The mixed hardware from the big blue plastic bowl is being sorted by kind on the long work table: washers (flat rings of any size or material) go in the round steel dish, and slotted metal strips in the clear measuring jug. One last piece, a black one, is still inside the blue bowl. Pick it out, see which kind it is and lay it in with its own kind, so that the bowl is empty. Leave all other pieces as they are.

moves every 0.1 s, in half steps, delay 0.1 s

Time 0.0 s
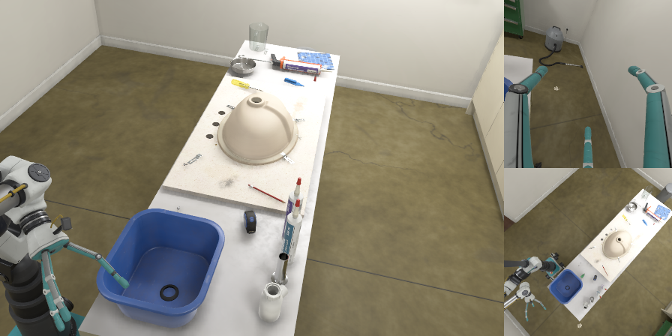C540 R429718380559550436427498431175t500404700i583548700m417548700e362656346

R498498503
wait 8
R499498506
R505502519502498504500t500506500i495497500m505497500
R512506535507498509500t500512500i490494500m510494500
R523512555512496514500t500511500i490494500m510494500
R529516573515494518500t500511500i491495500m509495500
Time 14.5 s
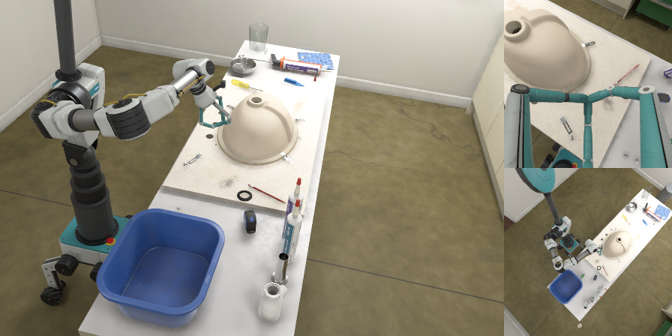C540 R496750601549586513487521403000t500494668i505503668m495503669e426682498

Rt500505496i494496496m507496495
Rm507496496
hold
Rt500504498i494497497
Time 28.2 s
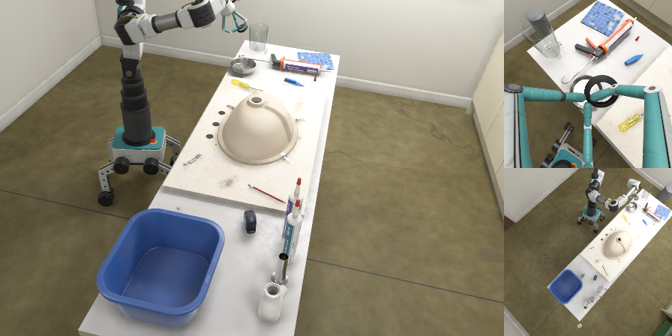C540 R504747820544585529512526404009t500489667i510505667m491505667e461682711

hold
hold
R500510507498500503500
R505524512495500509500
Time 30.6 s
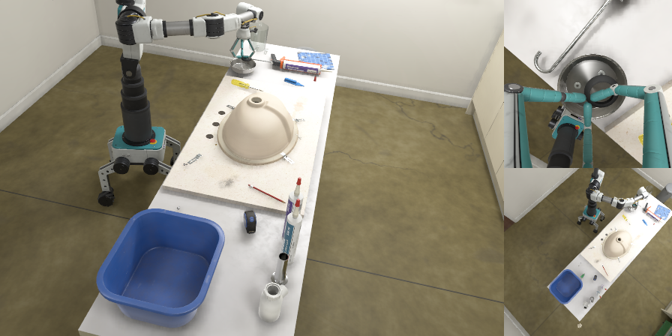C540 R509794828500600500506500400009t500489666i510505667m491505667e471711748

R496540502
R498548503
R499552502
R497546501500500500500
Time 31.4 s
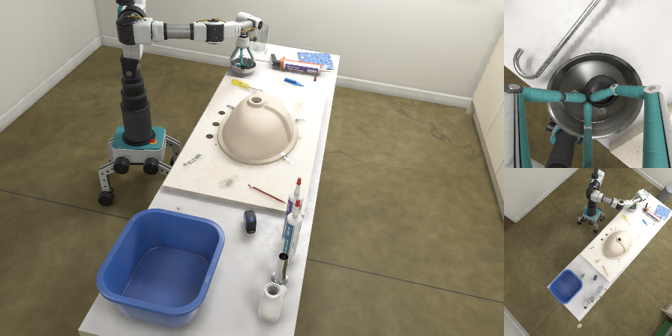C540 R509808829500600500506500400009t500489666i510505667m491505667e472719749

hold
hold
hold
R498498503i496498498m503500499
Ri498499500m501500500
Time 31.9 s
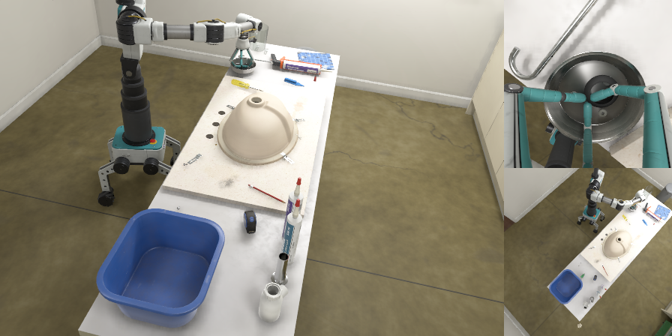C540 R509809829500600500506500400009t500489666i510505667m491505667e472719749

Rt500499500i501500500m499500500
Rt500498500i501501500m499501500
Rt500498500i502501500m498501500
Rt500497500i502502500m498502500
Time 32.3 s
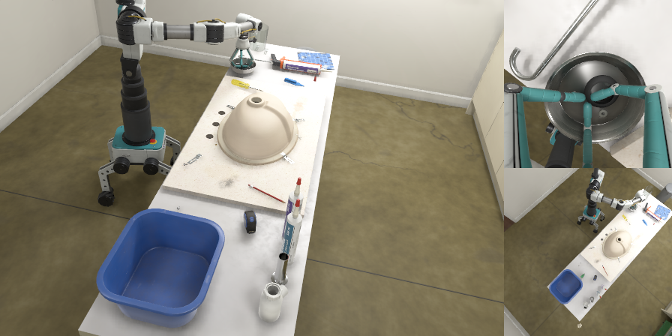C540 R509809829500600500506500400012t500487667i511506667m490505667e472719749

Rt500495500i505503500m494503500
Rt500496501m495503500
hold
Rm498502500
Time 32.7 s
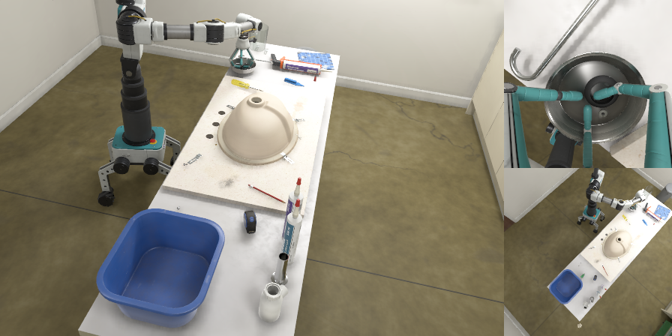C540 R509809829500600500506500400022t500482667i516509668m485508667e471719749

R497498501t500499500
R497490501
R497480501
R497466501m498501501
R497456501m500500501
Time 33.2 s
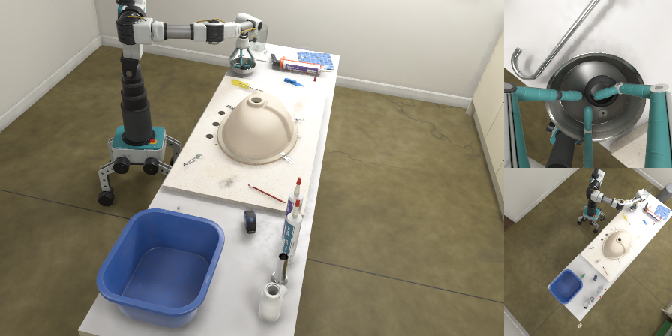C540 R509808829500600500506500400024t500482667i516509668m484509667e472719749

R497444501e500470500
R497434501t500497500i503502500m498501500e498460496
R490424497503500495500t500491500i507504500m493504500
R485418491506500490500t500487506i511507506m488507506
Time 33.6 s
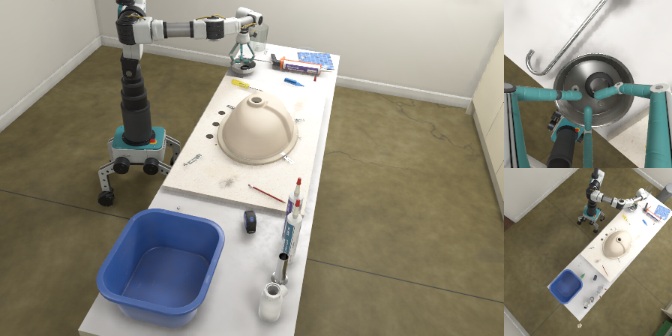C540 R509798829501600500506500400028t500479667i518510668m482510668e471711747

R474416485513500482500t500484521i514508521m486508521
R466420480517500475500t500489528i509505527m491505527
R459430475519500472500t500491519i507504518m493504518
R455438473520500470500t500484510i514508510m486508510
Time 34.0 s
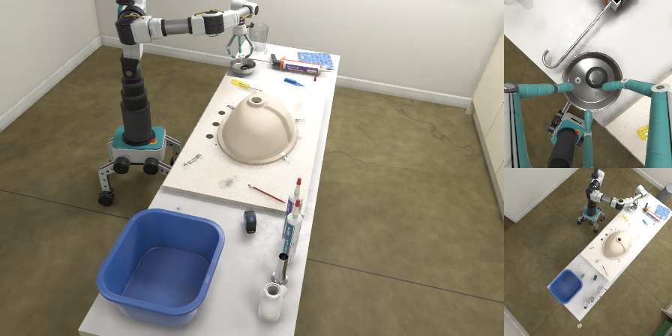C540 R506786827510599507506506400065t500461690i534520689m466520690e471703738

R455450473520500470500t500484503i514508504m486508504
R459456475519500472500
R461462479517500475500t500497500
R466466482515500479500
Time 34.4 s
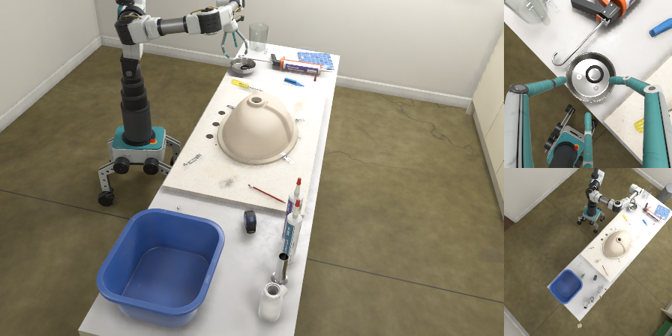C540 R500777822528594519508517402098t500444699i548528699m452528699e468695722

R471472485513500482500
R477476488512500484500
R480480490508500486500
R482484494506500490500
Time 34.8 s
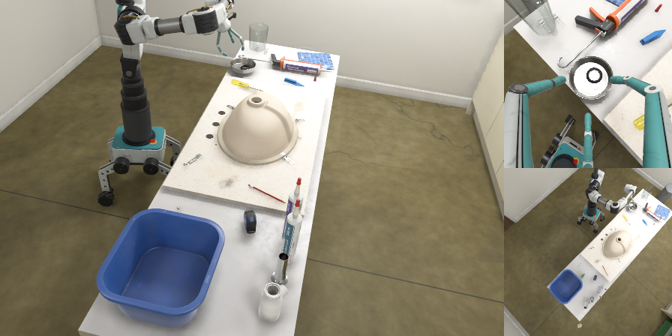C540 R496771820540588527511525404100t500443699i548528699m451528699e465691712

R488488497
hold
hold
hold
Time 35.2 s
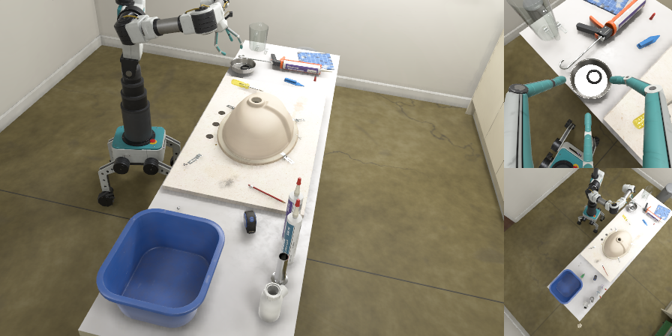C540 R495769819543586529512527404100t500443699i548528699m451528699e464690711

hold
hold
hold
hold
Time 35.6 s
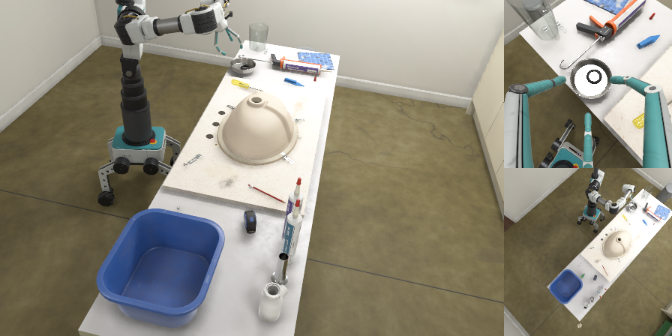C540 R495769819542586529512527404100t500443699i548528699m451528699e464690711

hold
hold
hold
hold
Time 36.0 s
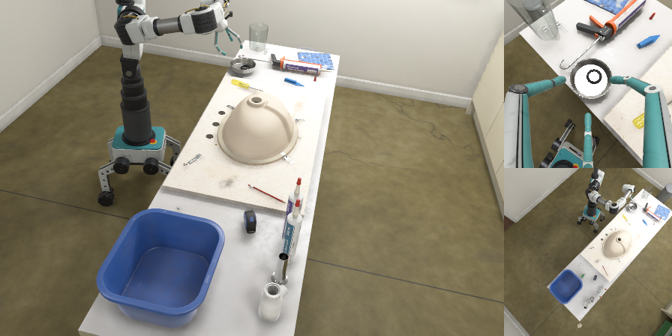C540 R495769819542586529512527404100t500443699i548528699m451528699e464690711

done
